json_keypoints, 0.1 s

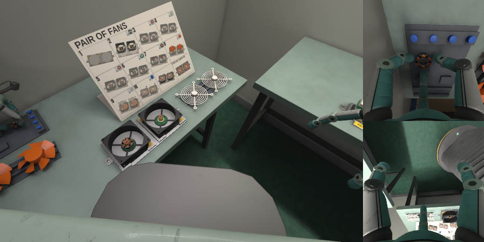R 297 -355 195, 0 0 -100, -24 97 0, 142, tips 0 -82 147, 71 41 147, -71 41 147. L 404 654 30, 0 0 -100, -15 -99 0, 47, tips 0 31 147, 27 -16 146, -27 -16 146. Base. Camera 96 7 543, 57 5 -82, 8 -100 0
{"right": {"points": [297.0, -354.6, 315.5, 316.5, -433.5, 195.6, 278.2, -276.0, 195.3], "thumb": [0.0, -81.8, 146.7], "index": [70.7, 40.8, 146.7], "middle": [-70.7, 40.8, 146.7]}, "left": {"points": [403.8, 654.4, 149.8, 399.0, 621.2, 29.9, 408.9, 687.2, 29.8], "thumb": [0.0, 31.3, 146.9], "index": [27.0, -15.7, 146.2], "middle": [-27.2, -15.9, 146.3]}, "base": [0.0, 0.0, 0.000]}

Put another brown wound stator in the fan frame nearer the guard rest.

{"right": {"points": [297.0, -354.6, 315.5, 316.4, -433.5, 195.6, 278.1, -276.0, 195.4]}, "left": {"points": [403.1, 655.0, 137.8, 398.5, 621.9, 17.8, 408.4, 687.9, 17.8], "thumb": [0.0, 30.8, 146.8], "index": [27.1, -15.8, 146.2], "middle": [-27.3, -16.0, 146.2]}, "base": [0.1, 0.0, 0.000]}
